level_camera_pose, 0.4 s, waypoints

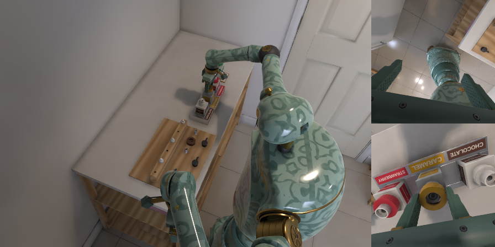R 162 1157 1201, -1 100 0, -48 -1 -88, 45. L 2 884 348, 0 100 0, 15 0 99, 110. Base. Camera 1292, 2 77 63, 100 -3 0
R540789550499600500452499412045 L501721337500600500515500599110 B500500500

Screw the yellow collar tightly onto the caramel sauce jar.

R541791550499600500452499412035 L500721337
